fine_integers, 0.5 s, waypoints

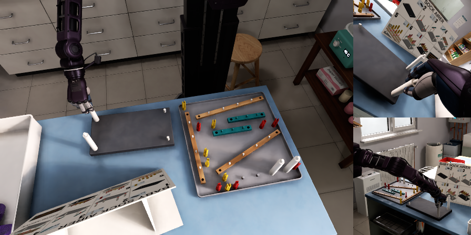R 340 -545 108, 5 1 -100, 100 -4 5, 9, tips 14 26 104, 21 47 106, 5 49 106, -8 36 47, -18 35 43. Base. Camera 879 -307 809, -53 7 -84, 17 99 -3
33979,-54458,10806,22504,21558,657,944,1382,2598,10442,2055,4722,10582,496,4883,10551,-816,3592,4694,-1846,3534,4303,0,0,0

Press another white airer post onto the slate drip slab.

33785,-54391,9626,22506,21553,642,0,1695,4772,9631,1743,3452,10069,456,3971,10145,-821,3604,4667,-1821,3541,4315,-7,-3,-1
